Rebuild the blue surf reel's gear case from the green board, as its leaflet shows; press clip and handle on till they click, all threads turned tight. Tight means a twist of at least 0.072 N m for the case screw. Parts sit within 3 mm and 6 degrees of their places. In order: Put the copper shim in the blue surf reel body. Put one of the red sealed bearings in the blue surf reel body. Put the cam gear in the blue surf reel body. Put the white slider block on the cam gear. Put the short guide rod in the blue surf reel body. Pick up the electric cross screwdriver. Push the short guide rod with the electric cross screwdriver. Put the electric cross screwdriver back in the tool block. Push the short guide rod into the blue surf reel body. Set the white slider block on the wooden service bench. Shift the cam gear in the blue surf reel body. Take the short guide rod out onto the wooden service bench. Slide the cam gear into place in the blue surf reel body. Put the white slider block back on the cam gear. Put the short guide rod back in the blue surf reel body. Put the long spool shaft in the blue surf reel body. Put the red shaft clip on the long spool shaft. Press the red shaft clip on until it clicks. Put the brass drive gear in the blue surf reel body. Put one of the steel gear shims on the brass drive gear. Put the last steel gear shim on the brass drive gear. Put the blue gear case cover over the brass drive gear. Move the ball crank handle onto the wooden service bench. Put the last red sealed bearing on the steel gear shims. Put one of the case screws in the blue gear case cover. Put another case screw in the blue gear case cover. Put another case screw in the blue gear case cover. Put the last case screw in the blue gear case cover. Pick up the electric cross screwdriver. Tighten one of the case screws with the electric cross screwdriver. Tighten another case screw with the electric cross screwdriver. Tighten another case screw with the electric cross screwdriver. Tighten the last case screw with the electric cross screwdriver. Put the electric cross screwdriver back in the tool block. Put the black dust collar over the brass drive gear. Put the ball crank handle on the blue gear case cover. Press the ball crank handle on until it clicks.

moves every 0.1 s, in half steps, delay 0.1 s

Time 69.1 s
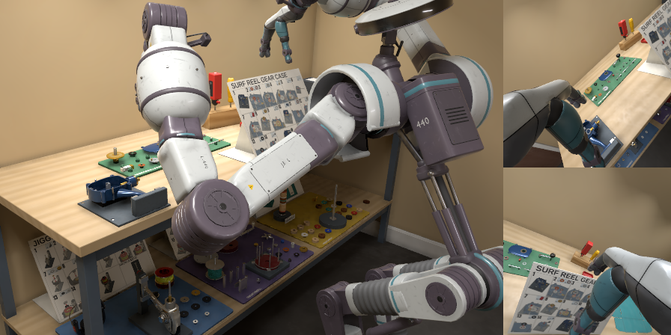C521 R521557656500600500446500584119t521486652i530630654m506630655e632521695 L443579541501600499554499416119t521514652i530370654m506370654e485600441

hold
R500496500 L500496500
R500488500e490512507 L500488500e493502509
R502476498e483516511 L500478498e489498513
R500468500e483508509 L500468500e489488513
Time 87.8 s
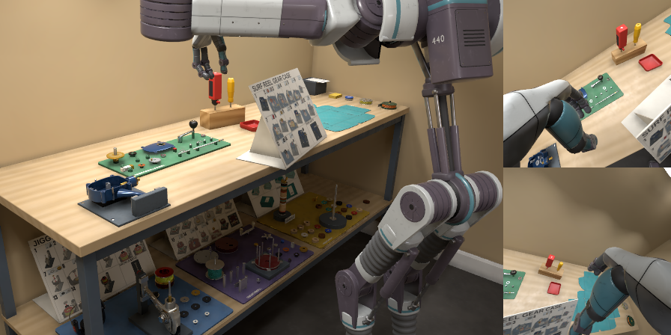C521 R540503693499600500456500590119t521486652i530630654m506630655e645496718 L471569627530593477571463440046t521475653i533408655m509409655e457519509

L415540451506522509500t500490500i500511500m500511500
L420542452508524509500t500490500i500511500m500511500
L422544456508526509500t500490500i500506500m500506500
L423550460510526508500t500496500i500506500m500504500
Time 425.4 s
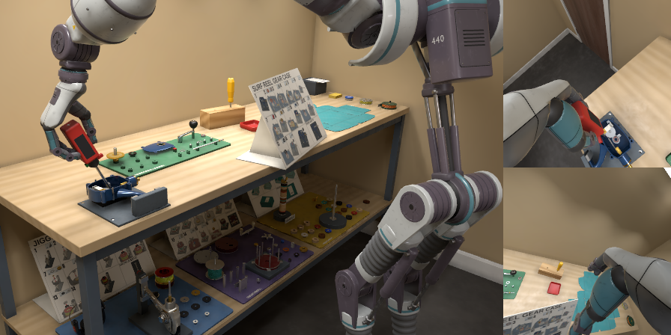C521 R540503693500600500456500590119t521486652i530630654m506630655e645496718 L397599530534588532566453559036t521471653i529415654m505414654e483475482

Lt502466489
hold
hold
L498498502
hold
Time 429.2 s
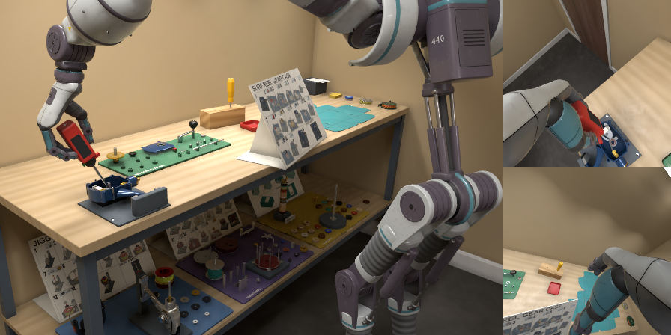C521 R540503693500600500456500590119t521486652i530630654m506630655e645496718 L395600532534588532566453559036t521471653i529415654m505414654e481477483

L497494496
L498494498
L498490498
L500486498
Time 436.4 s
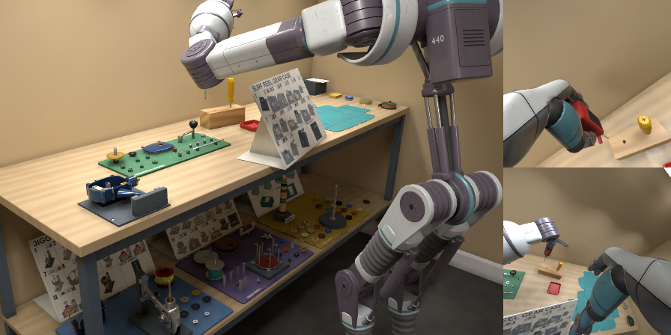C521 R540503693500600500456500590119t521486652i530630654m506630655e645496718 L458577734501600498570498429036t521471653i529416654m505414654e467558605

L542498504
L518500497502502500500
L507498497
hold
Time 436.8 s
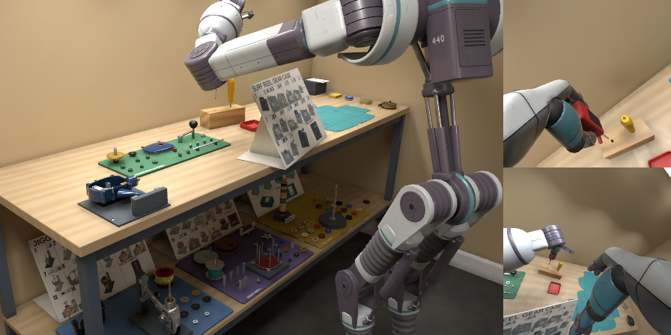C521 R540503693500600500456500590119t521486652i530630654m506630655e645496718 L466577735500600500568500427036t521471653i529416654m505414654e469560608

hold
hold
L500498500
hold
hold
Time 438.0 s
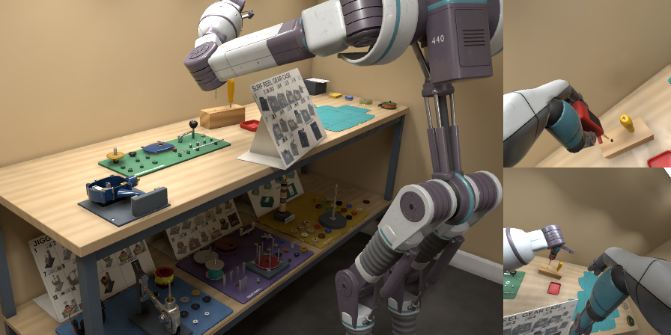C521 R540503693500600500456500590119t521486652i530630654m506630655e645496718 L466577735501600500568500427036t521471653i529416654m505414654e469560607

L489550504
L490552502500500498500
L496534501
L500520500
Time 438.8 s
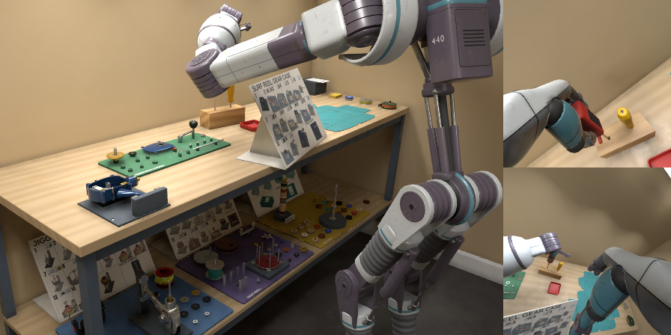C521 R540503693500600500456500590119t521486652i530630654m506630655e645496718 L465589736502600499568498427036t521471653i529416654m505414654e470566606

hold
L502520498
L502542498t504466489e502512491
L500558500e502518489
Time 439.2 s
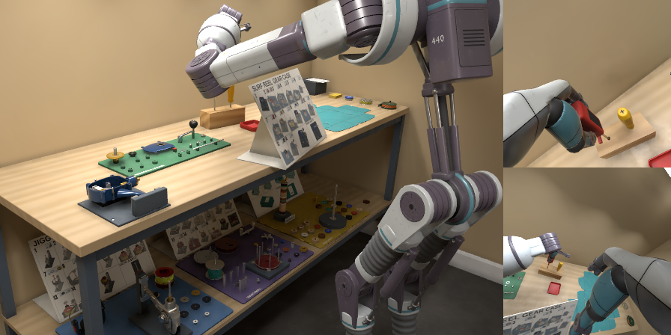C521 R540503693500600500456500590119t521486652i530630654m506630655e645496718 L465590736502600499568498427036t521471653i529416654m505414654e471566605

L498554500e504520491
L500542498e505518493
L500520500500500500500t502474493i500517496m501509497e504506497
L502508500t501491498i500506499m500503499
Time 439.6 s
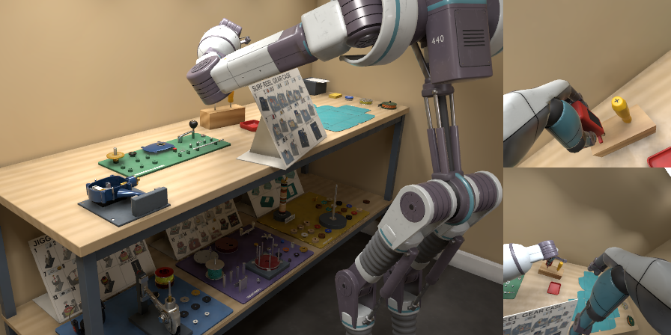C521 R540503693500600500456500590119t521486652i530630654m506630655e645496718 L464602736502600499568498427036t521471653i529415654m505414654e471570603

Lt500501500i500499500m500499500
hold
Li500499500m500499500
Lt500500499
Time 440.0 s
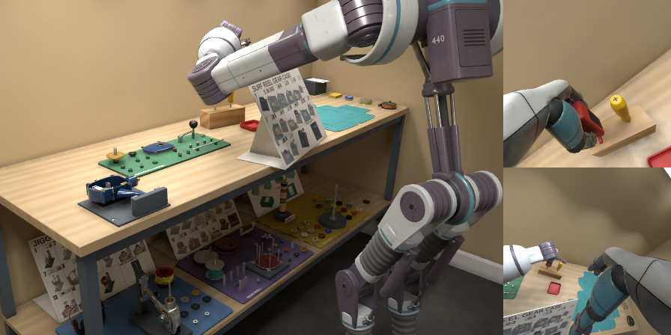C521 R540503693500600500456500590119t521486652i530630654m506630655e645496718 L465603736502600499568498427040t521473653i530414655m505413654e472571603

Lt500502500i500498500m500497500
Lt500506500i500493500m500493500
Lt500509500i500489500m500490500
Lt500510500i500488500m500489500
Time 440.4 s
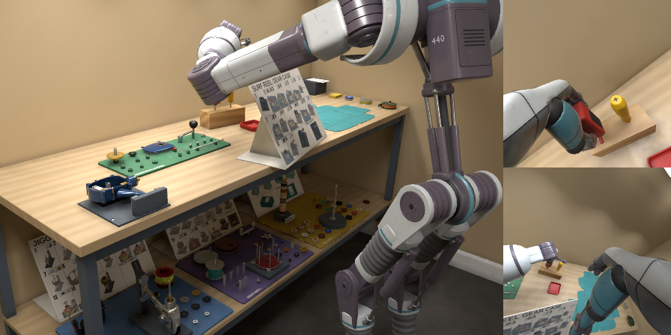C521 R540503693500600500456500590119t521486652i530630654m506630655e645496718 L465603736502600499568498427045t521475653i530411655m505410654e472570603

Lt500508500m500491500
Lt500504500m500496500
Li500498500
hold
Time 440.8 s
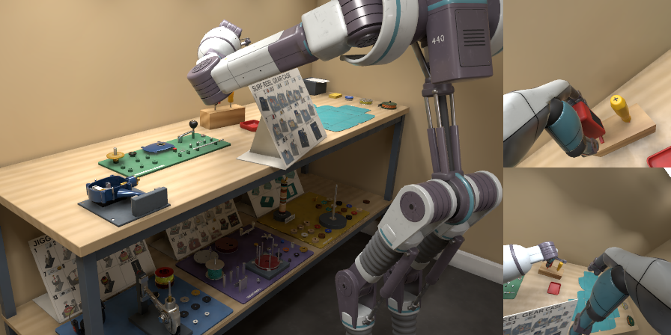C521 R540503693500600500456500590119t521486652i530630654m506630655e645496718 L465603736502600499568498427067t521486653i530399655m505398654e472570603

hold
L500490500
L500478500
L500452500
L500430500
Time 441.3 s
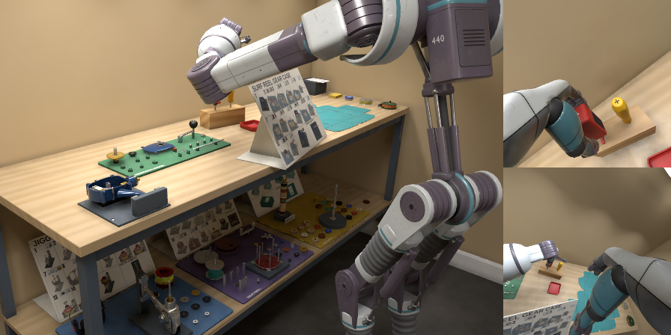C521 R540503693500600500456500590119t521486652i530630654m506630655e645496718 L465600736502600499568498427067t521486653i530398655m505398654e471570603

L500412500
L500412500
L500434500e490468514
L500458502e494476509
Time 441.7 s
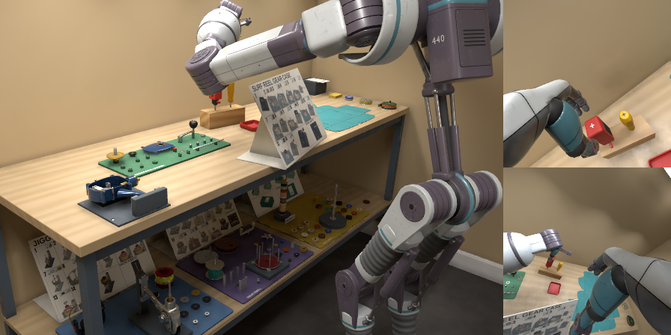C521 R540503693500600500456500590119t521486652i530630654m506630655e645496718 L465582736502600499568498427067t521486653i530398655m505398654e470564606

L500480500
hold
L500500500
hold
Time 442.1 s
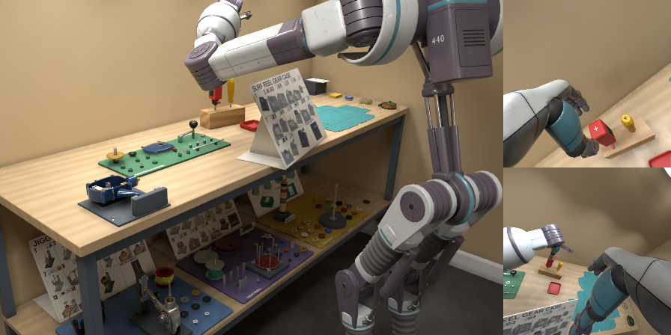C521 R540503693500600500456500590119t521486652i530630654m506630655e645496718 L465578736502600499568498427067t521486653i530398655m505398654e469560608

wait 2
Lt501500500i500499500
Lt520490501i501487499m500494501
Lt552466493i503465493m500475502
Lt566437474i506443479m500445495
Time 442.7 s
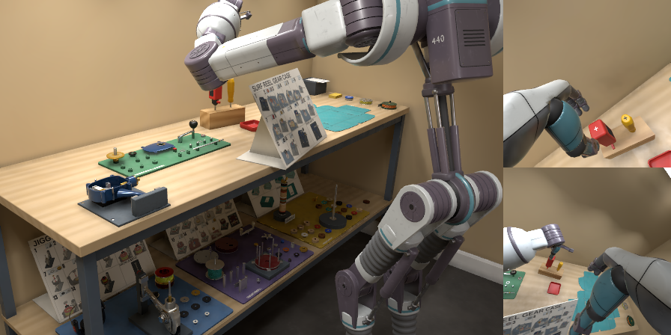C521 R540503693500600500456500590119t521486652i530630654m506630655e645496718 L465578736502600499568498427068t525484653i530396655m505397655e469560608

Lt548417453i507441469m501427477
Lt502414443i504464478m501440471
Li502486489
Lt485477485i501493493m500494494
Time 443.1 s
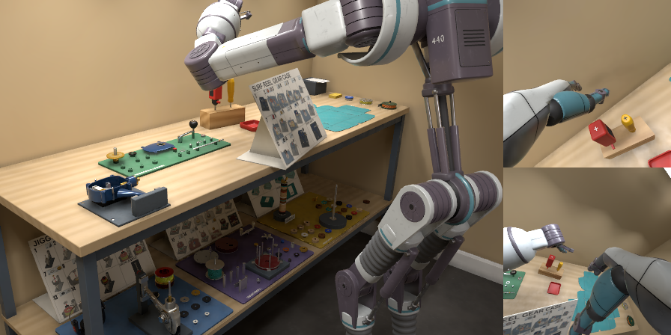C521 R540503693500600500456500590119t521486652i530630654m506630655e645496718 L465578736502600499568498427053t595400610i537330628m506323638e469560608

Lt498502504i496508507m500512509
Lt497518513i489543528m499558526
Lt485534516i489585535m500610503
Lt469548509i494599520m502611462
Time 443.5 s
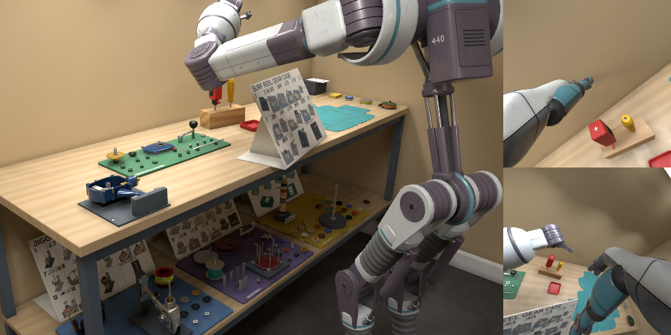C521 R540503693500600500456500590119t521486652i530630654m506630655e645496718 L465578736502600499568498427025t579380599i532338635m506332643e469560608

Lt460552495i498567504m503572443
hold
Lt481522495i500507498m501505486
Lt491505495i500503499m501501492
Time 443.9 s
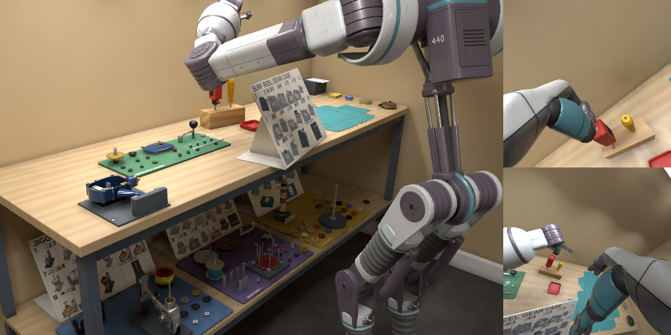C521 R540503693500600500456500590119t521486652i530630654m506630655e645496718 L465578736502600499568498427000t540437606i525431656m508444601e469560608

L500500498t497502498i500503499
L496496491t498502497i500504499m500500496
L492492477
L484492446500498498500i501504499
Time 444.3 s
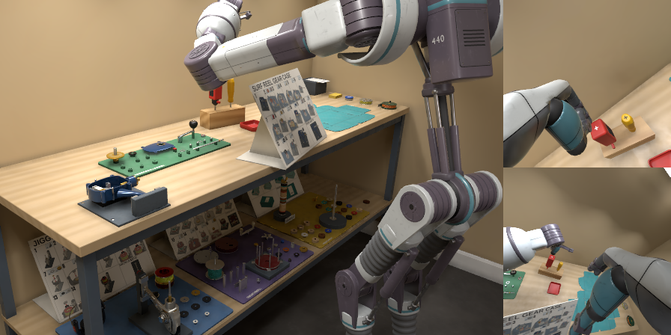C521 R540503693500600500456500590119t521486652i530630654m506630655e645496718 L464578735502600499568498427000t531443601i525435655m509445593e469560607

L474496415500496498500i501504499
L466498399500496498500
L466500395500496498500e463496401
L465504393498496498500
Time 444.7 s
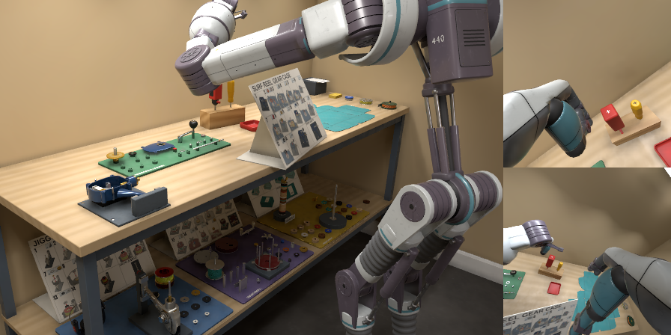C521 R540503693499600500456500590119t521486652i530630654m506630655e645496718 L460577719503600499570498428000t530445599i526439654m508445593e463562593

L467506392497496496500
L467506394497496496500
L466506397498496498500
L466508397497494496500
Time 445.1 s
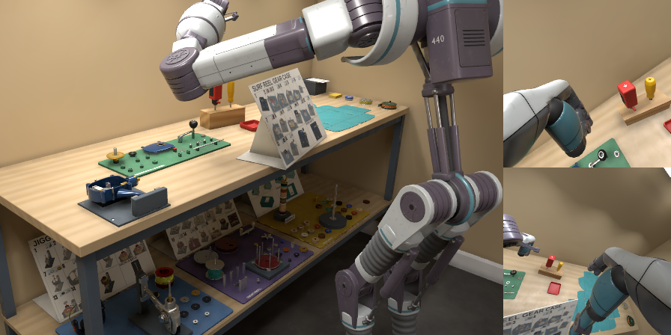C521 R540503693499600500456500590119t521486652i530630654m506630655e645496718 L453578696504600499572497431000t530445600i526439654m508445593e457560569

L468510396497494496500e485462389
L468510396497494496500
L466508397499494496500
L466510399499494496500
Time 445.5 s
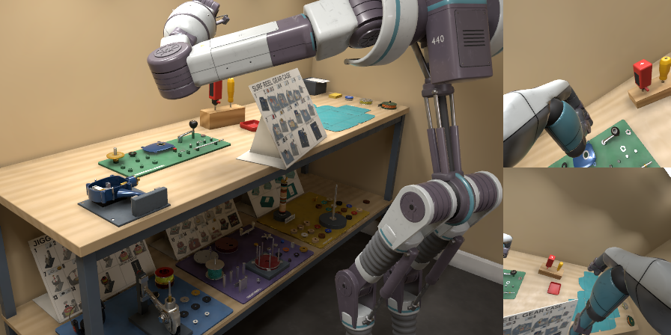C521 R540503693500600500456500590119t521486652i530630654m506630655e645496718 L446580674505600498575495434000t530445600i526439654m508445593e453552545

L469510402497494496500
L474510419497494496500
L480508437
L484508446500496498500
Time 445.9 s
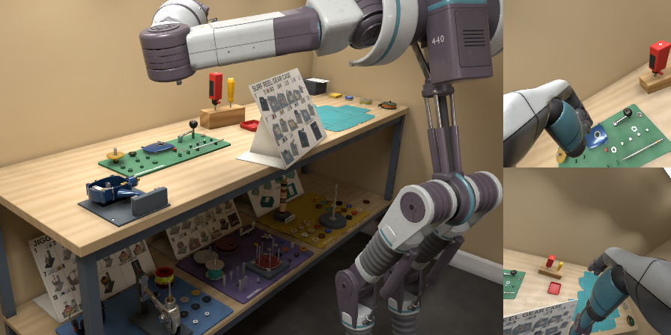C521 R540503692499600500456500590119t521486652i530630654m506630655e645496718 L439582654507600498578493437000t530445600i526439654m508445593e454537522

L481506445500494498500
L476510427499494496500
L470512408499494496500
L468514398499492496500
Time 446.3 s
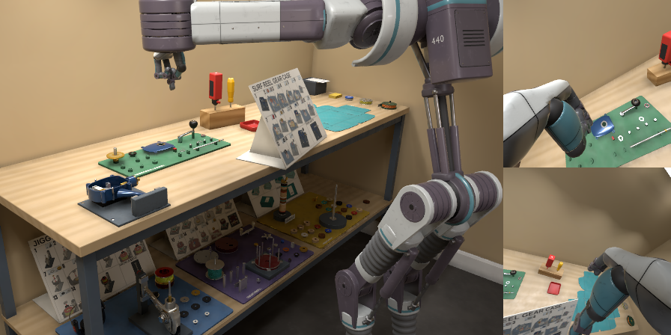C521 R540503693500600500456500590119t521486652i530630654m506630655e645496718 L435584640509600497580491440000t530445600i526439654m508445593e457519510

L469514400499490496500e541380449
L472514420499492496500
L478510437499494496500
L481514445499494496500
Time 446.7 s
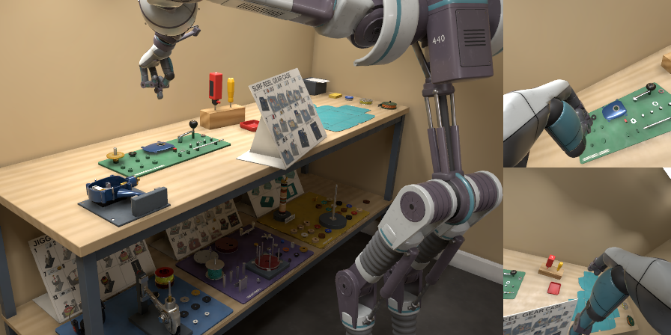C521 R540503692499600500456499590119t521486652i530630654m506630655e645496718 L429587620511599498583489445000t530445600i526439654m508445593e465493499

L481512443500494498500
L476514429500492498500
L473516414499490496500
L469520402499488496500
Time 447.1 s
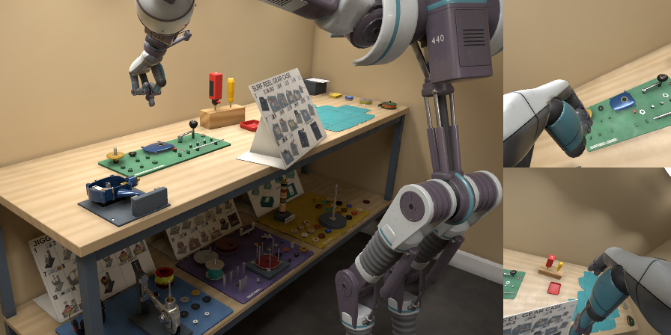C521 R540503693500600500456500590119t521486652i530630654m506630655e645496718 L424590607513599498585487449000t530445600i526439654m508445593e471483494

L466524399499486494500
L466528399499486494500
L466532399499486494500
L466534399499484494500
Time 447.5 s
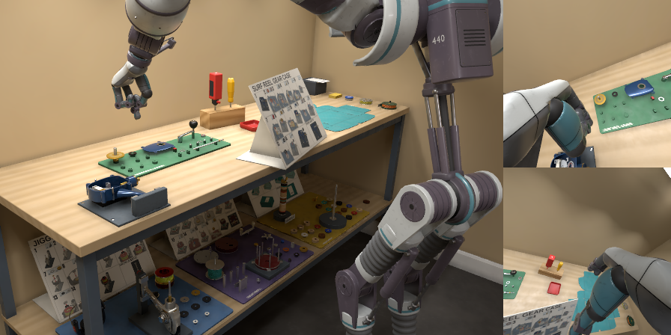C521 R540503693499600500456500590119t521486652i530630654m506630655e645496718 L418595585518598499589484458000t530445600i526439654m508445593e478473490

L466534399499482494500
L467538402501482494500
L470542406501482494500
L470550408500480492500
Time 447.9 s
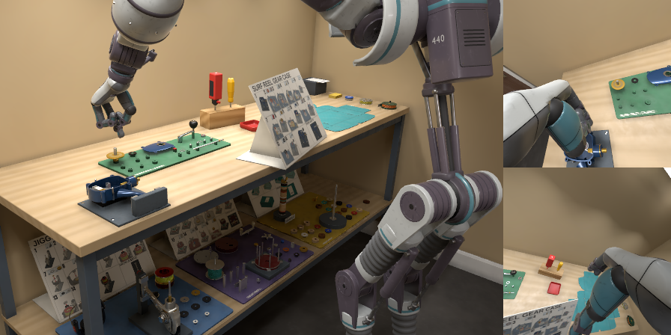C521 R540503693499600500456500590119t521486652i530630654m506630655e645496718 L411603564522597502593479470000t530445600i526439654m508445593e481470489

L471556414500480492500
L474566428500480492500
L481570445501480494500
L490556467499486496500
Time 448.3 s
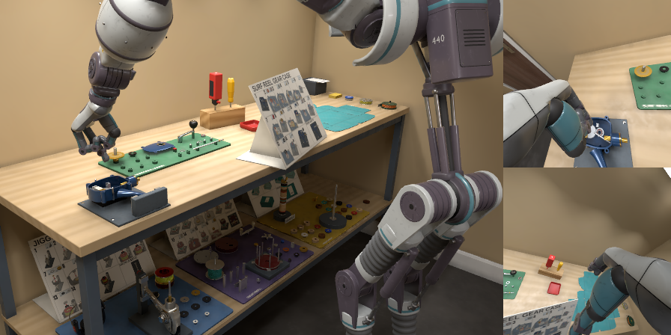C521 R540503693499600500456500590119t521486652i530630654m506630655e645496718 L405615546528596507595473483000t530445600i526439654m508445593e479475488

L496532489500492498500
L500512498
L502504500
hold
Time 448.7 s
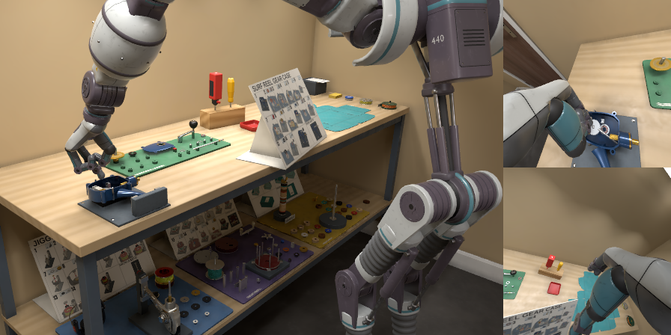C521 R540503693500600500456500590119t521486652i530630654m506630655e645496718 L404624542530595510595471490000t530445600i526439654m508445593e476479489

hold
L498502502
hold
hold
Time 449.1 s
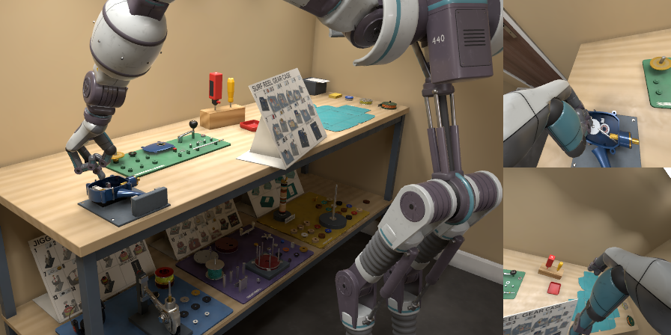C521 R540503693500600500456500590119t521486652i530630654m506630655e645496718 L404624542530595509595471490000t530445600i526439654m508445593e476479489

hold
L506514499e496510501
L508528498498498500500e493516503
L506532501e489516508
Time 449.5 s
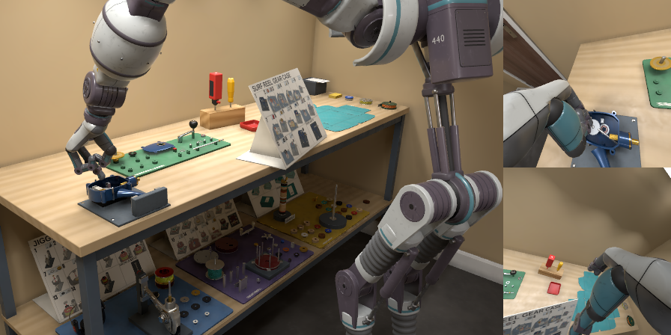C521 R540503693500600500456500590119t521486652i530630654m506630655e645496718 L404625542530595509595471490000t530445600i526439654m508445593e475480489

L502524502500500500500
L502516502
L502510500
L502504500
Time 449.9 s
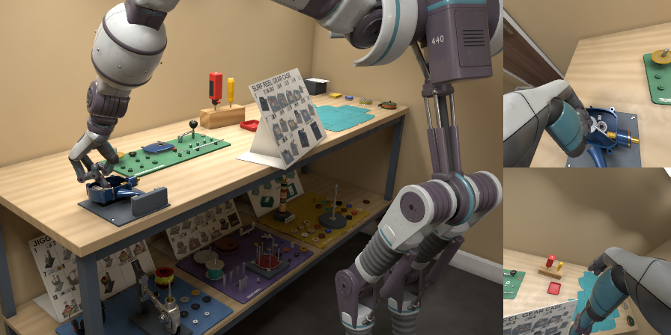C521 R540503693500600500456500590119t521486652i530630654m506630655e645496718 L405630542530595509595471491000t530445600i526439654m508445593e473483491

hold
hold
hold
L500502500
L500502498
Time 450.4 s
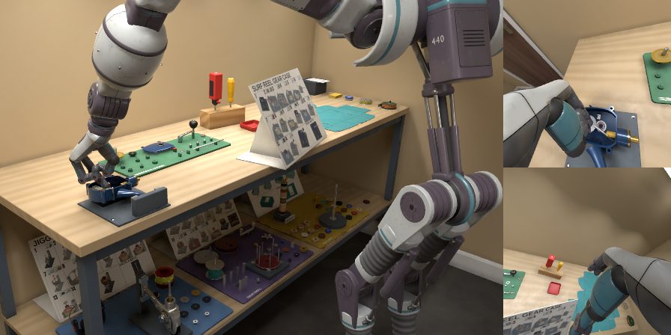C521 R540503693500600500456500590119t521486652i530630654m506630655e645496718 L406631542530595509595471491000t530445600i526439654m508445593e473483491

hold
hold
L500502500
hold
hold
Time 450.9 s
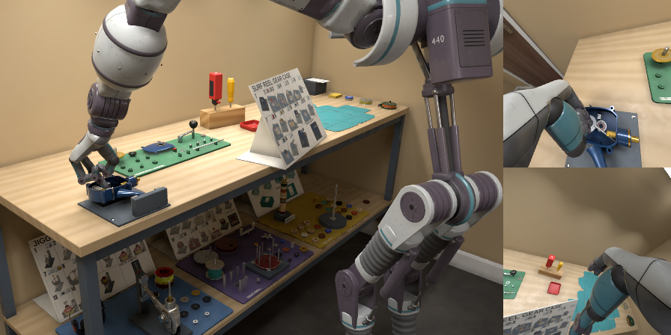C521 R540503693500600500456500590119t521486652i530630654m506630655e645496718 L406631542530595509595471491000t530445600i526439654m508445593e473483491

hold
L500502500
hold
hold
hold
